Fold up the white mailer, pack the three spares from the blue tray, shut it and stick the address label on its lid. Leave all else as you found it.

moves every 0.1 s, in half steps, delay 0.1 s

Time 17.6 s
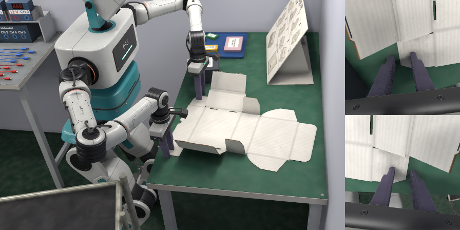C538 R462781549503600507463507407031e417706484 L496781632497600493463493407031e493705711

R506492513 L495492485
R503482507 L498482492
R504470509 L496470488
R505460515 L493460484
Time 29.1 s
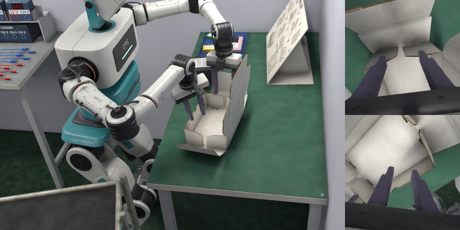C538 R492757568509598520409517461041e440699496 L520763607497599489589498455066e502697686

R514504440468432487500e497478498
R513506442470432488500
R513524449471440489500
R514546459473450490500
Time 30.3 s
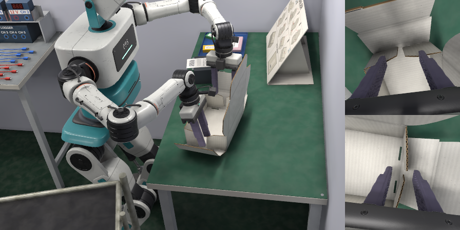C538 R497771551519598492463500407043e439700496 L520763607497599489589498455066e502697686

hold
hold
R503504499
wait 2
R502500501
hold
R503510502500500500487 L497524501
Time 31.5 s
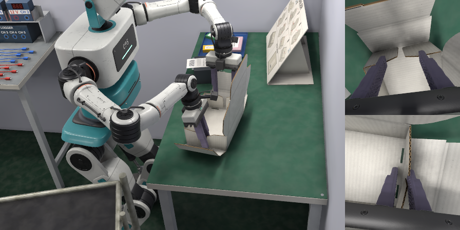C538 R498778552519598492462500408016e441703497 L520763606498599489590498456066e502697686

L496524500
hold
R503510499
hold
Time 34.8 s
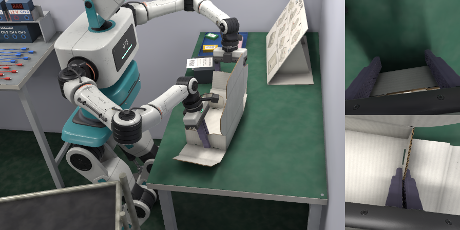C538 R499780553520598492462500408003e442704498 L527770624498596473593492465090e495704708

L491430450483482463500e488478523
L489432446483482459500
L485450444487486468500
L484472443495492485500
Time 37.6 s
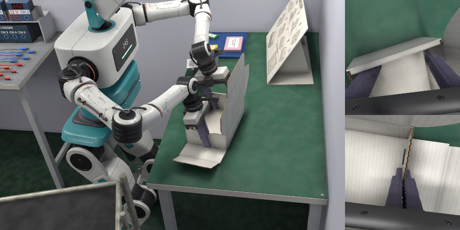C538 R499780553520598492462501408003e442704498 L521773600531595493583470453089e503698680

R498530492 L505500503507502493500
R501528498 L498490492504502486500
R502524501 L495464492493498481500
R502520501 L495446504484488481500
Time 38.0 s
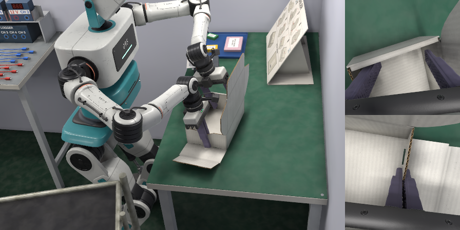C538 R499780553520598492462500408003e442704498 L520771600537593493581464454090e503698678

R502518501 L506464520479468489500
R502514501 L515492528476456501500
L513510520483470504500
L509516508494492501500
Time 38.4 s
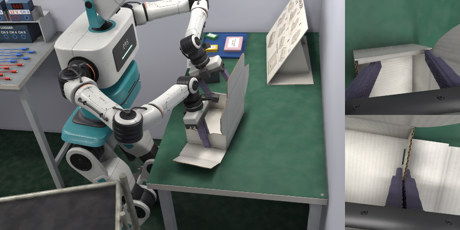C538 R499780553520598492462500408002e442704498 L521764604544589488587454481090e503697685

L508522503502504501500
L508526503
R501512498 L510528504503504499500
R501508498 L510534504503504499500
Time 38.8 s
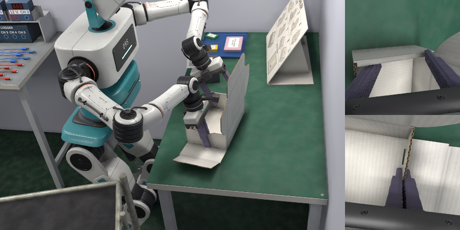C538 R499780553520598492462500408002e443704499 L522767603545589487587454481090e502699686

R501506498 L510542504
R501502498 L508546505
L508546505
hold
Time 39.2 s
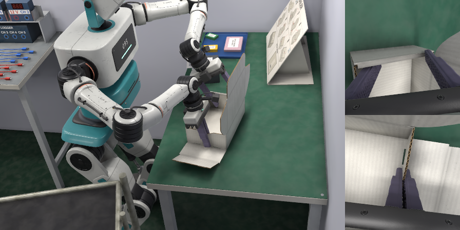C538 R499780554519598492461500408002e443704499 L523768603549586485584449481090e502700687

hold
hold
R502502497500498500527 L497524505510496514500
L488504504512490515500
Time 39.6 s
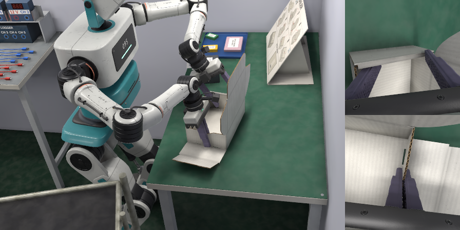C538 R499780554519598492461500408002e443704499 L523768603550585485583448481091e502700687

R501500498 L487484499505496515500
R497494501 L486466496495506516500e496476514
R494484501 L489446495500512526500
R493464500 L486438496513524536488
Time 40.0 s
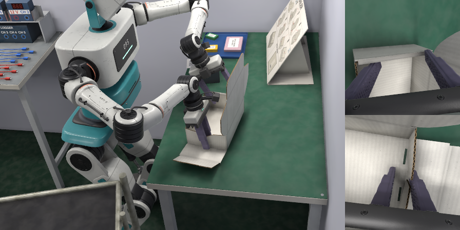C538 R499779554519598492462500408029e443704499 L521763603542590487588456481090e502697685

R486428500508504503500 L489456503522556533500
R479400499515514507508 L495484511525586520476
R483402494522538506500 L498498518525600513500
R492422486526564504512 L501500517526604511463
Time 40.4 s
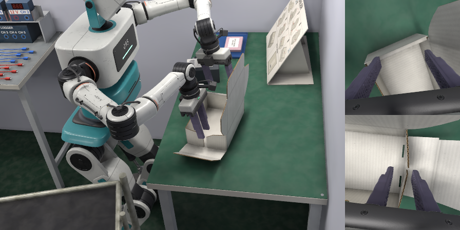C538 R496762554516599498454506411037e439698496 L519755604517598490574480436080e502691686

R498444477527584502500 L502504513523604509500
R498462473526592504513e466486479 L502508508518604509486
R497478470524590508500 L502512504514606508500
R494490468520584513514 L504522500512602507497
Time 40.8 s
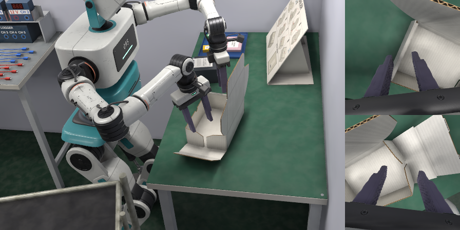C538 R495750548516598508411518458063e432694491 L519755607504600497507496400039e502692683

R489502465518578516500 L504548498507572504500
R484508457514574518513 L503574499503538502500
R475514442514570518500 L502590501500516500500
R469516424511562516500 L500590500500506500486
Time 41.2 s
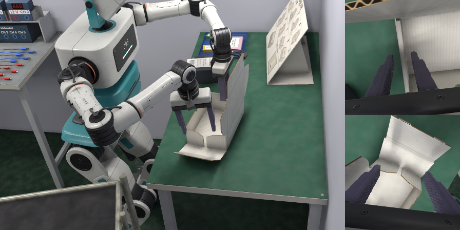C538 R492751540510599513402508516090e426695488 L520767607500600500462500407036e503697680

R460518405504536512500 L500570500
R457522395499512506500 L501544498498500499478
R461546407496502502500 L500520500
R470574430494500501500 L499512502
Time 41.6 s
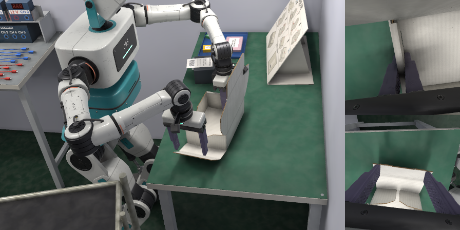C538 R483755519506599514408500539090e412697482 L520780606500600499461499408009e503704679

R487604464e477522495
R500614496e502524501 L499514502
R509578520504500498500 L499518502
R513528532510500495500 L499522502
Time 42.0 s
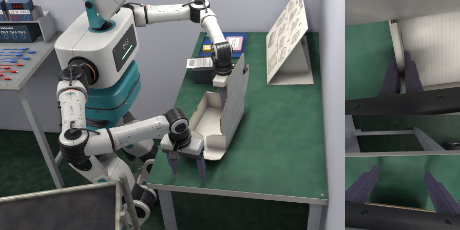C538 R481777513505599513408500539090e406702481 L520780606500600500461500408009e503705679

R517480537513500494500 L499526502
R519456538513500494500 L499530502
R520470540509500496500 L499532502
R521500546506500499500 L499536502502500501500
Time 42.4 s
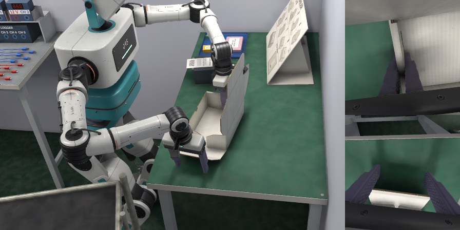C538 R484772521510597522408501539090e407703481 L520780606500600499461500408009e503705679

R524522552504500500500
R526524556501500498500
R525492546496504491500
R530464549495508481500
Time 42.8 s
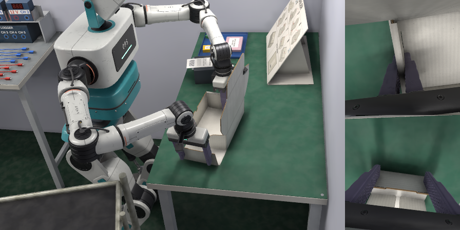C538 R487773529510597521408501539089e413704483 L520780606501600500461501408009e503705679

R532442548491512469500
R533428546488518459500e492472495 L496530502501500503500
R531430545484520457500
R532436548485518460500
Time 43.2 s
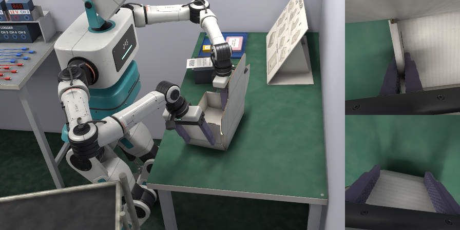C538 R494760541536593512416526547090e414701483 L520780606501600500461500408009e503705679

R529458551489514477500
R528480553494508494500
R527498552496504502500
R526508549495504504500
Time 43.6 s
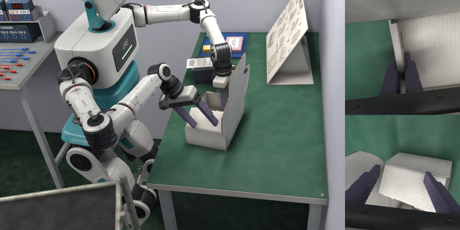C538 R498752551549587501424542550090e425697487 L520780606501600500461500408009e503705679

R521520546492504505500
R520528540490506505500
R515536526490508505500
R506540509490508505500
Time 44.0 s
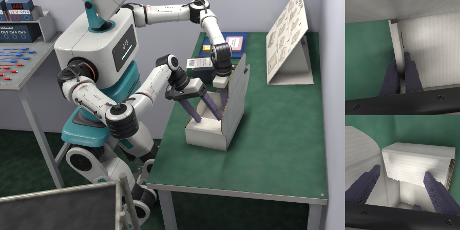C538 R503755561546588493425543550089e440697496 L520780606501600500461500408009e503705679

R500540493490506505500
R498542487491504506500
R505550496493494512500
R512556507494482517500
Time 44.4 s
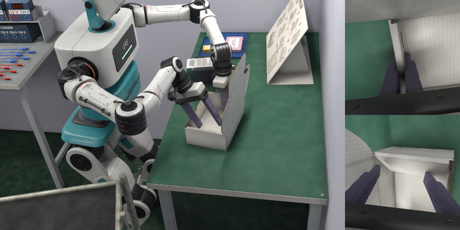C538 R503763561542589485425544549089e446699501 L520780606501600500461500408009e503705679

R515558509495476520500
R512552503496476518500
R505530492494480513500
R497510479491486511500
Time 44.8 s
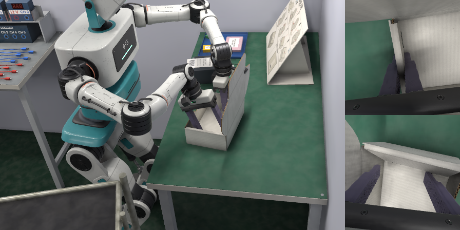C538 R505774562532594488412534534090e449702505 L520780606501600500461500408009e503705679

R494502472489490510500
R493500470486492510500e502484501
R493502470488496509500e502484501 L499528506
R492504474 L499528509
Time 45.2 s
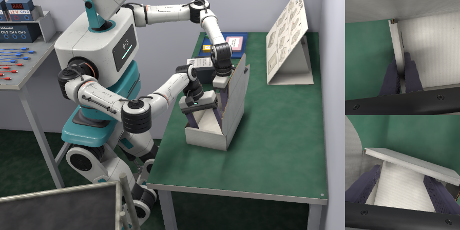C538 R504774559527595484408531525089e449701505 L520780606501600499461500408009e503705679

R493504477493500503500 L502528513
R493504477 L502528515
R493504477
hold
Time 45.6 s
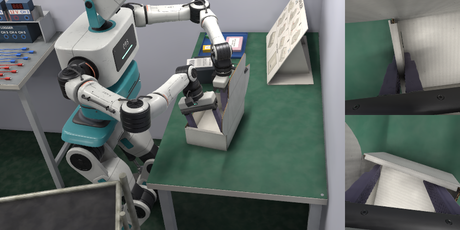C538 R503773557526595482408530525089e448700504 L520780606501600499461499408009e503705680

hold
R499500494489496498500 L499526509
R504488509488498493500 L498524503
R500462512490502482500 L496522502
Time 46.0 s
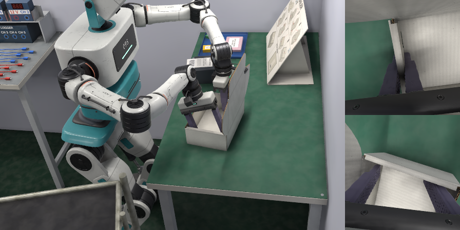C538 R503773557528594480409533525089e449700504 L520780606501600499461499408009e503705680

R493444503497512475500 L497518501
R490462482508532476500 L497516501
R491492469517544484500 L497512501
R495510478514530492500
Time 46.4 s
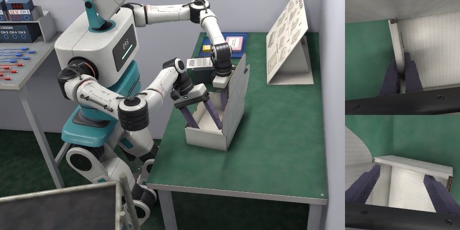C538 R502764556539589476421546541090e448697503 L520780606501600499461500408009e503705679

R500516488504508498500
R503522492499496502500
R503528492499494502500 L496512502
R502530489
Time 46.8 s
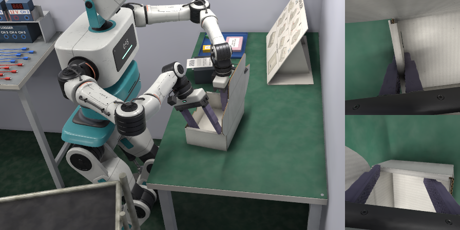C538 R502766554540589478426546549090e445699500 L520780606501600499462500408009e503705679

R502538489498496503500
R503546488
R505552489
R505552489500498512500
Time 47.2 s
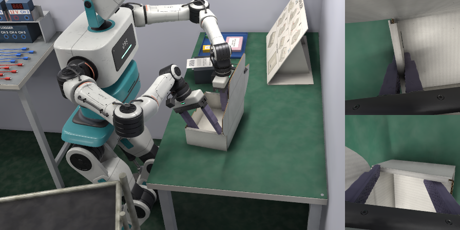C538 R502767554545586477427550547090e444700500 L520780606501600499462500407009e503705679

hold
hold
R502550489
R503546495505496519500
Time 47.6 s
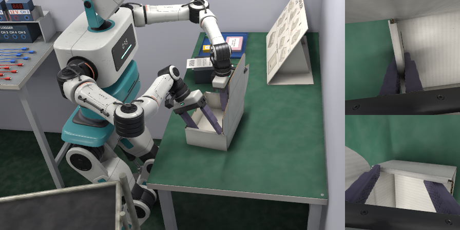C538 R502767554547585476429553546090e445701500 L520780606501600499462500407009e503705679

R510532525510488525500 L502514501
R517522555516478531500 L502518501
R520538559515470533500 L502520501
R515554533505470529500 L500524500
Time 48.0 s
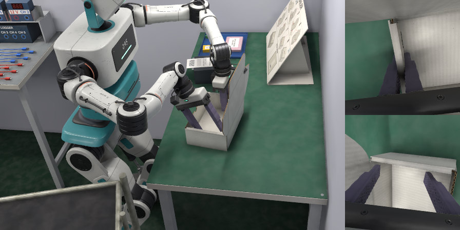C538 R504769560540590483420543542090e447700502 L520780606501600500462500407009e503705679

R504530498497478520500 L501526503
R494512482493484515500 L501530503
R492504474490488513500
R494502472488490511500
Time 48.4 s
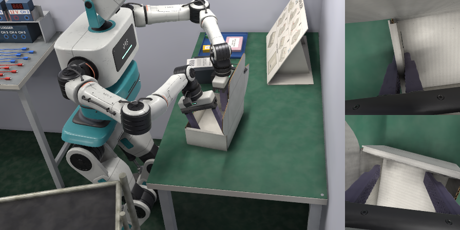C538 R505774560530594486411533530090e449702504 L520780606501600499462500407009e503705679

R494502475490496508500 L502530504
R495502481494500506500 L503530507
R495502481 L505530510
R493502477e492492490 L506530513
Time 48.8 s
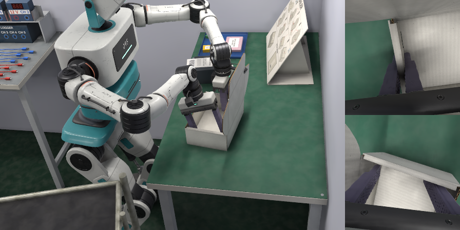C538 R503774557526595482408530525089e449700504 L520780606501600499462499407009e503705680

R494504475e493490493
R493506477
hold
hold
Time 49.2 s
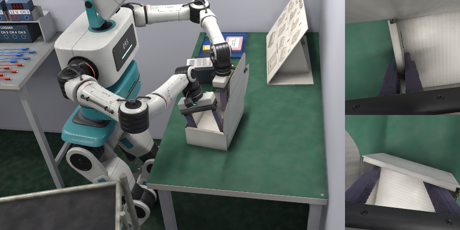C538 R503773556527595483408530526089e447699503 L520780606501600498462499407009e503705680

R500500496488496500500 L502528508
R504490509485498493500 L501524503
R500464512490502482500 L500522500
R493444503497512475500 L500518500
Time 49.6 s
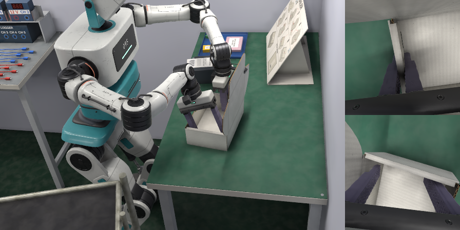C538 R503771557531593478410536526090e449699505 L520780606501600499462500407009e503705680

R490462482506530478500 L500516500
R491492469517544484500 L500512500
R495512474514530492500
R501518487504508498500
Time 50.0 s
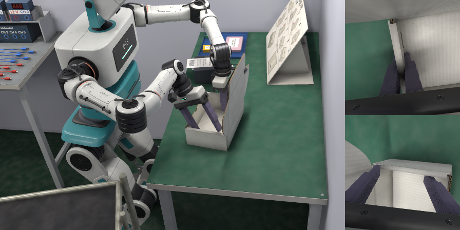C538 R501764554540589477425546548090e446697501 L520780606501600499462500408009e503705679

R503524492499496502500
R503528492
R504532490496496502500
R505538489496496502500
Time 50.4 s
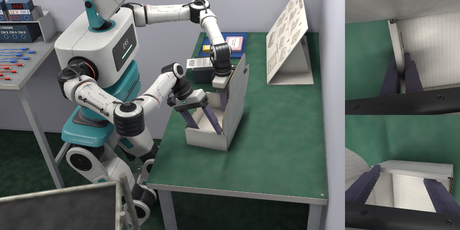C538 R502766554541588478426547549090e444699500 L520780606501600499462500407009e503705679

R505546489
R505552489
R505552489
hold
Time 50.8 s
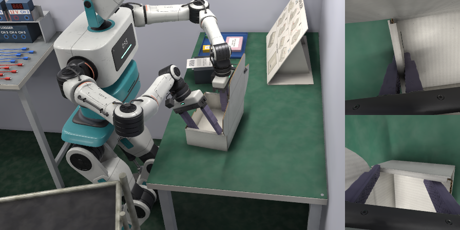C538 R502767554546586476428551547090e444700500 L520780606501600499462500407009e503705679

hold
hold
R500528493505500519500 L501514503
R496506495505502519500 L501518503
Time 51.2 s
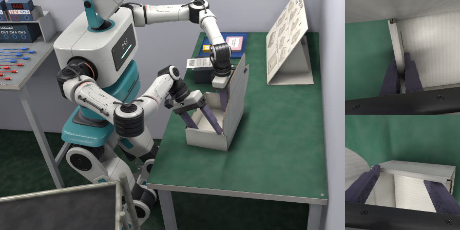C538 R502767554547585475429553547091e444701500 L520780606501600499462500407009e503705679

R498494503504504517500 L501520503
R500488514504502512500 L501524503
R508496529507488511500 L501526503
R515518533509474512500 L501530503
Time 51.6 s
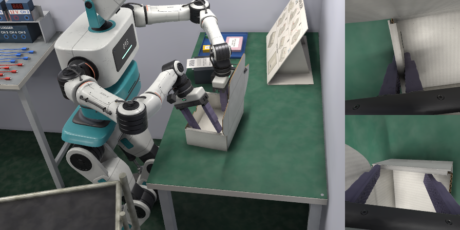C538 R502765556540589477426546549090e446699502 L520780606501600499462500407009e503705679

R517540525507468516500
R515550514503472518500
R508540503497480517500
R503520492492486514500
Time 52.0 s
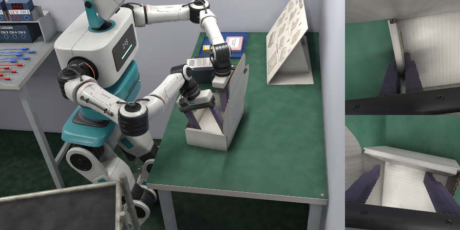C538 R504771560534593487414536535090e447701503 L520780606501600499462500407009e503705679

R497508482488488511500
R494504475486492510500e505484503
R494502475490496508500 L501530506
R495502481495500504500 L503530507
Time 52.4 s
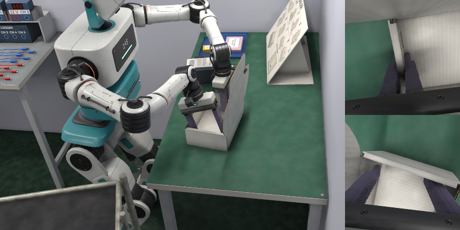C538 R503774557527595482408531525090e449700504 L520780606501600499462500407009e503705679

R494502480 L505530510
R494504475496500502500 L506530513
R494510475 L505530515
R493514477
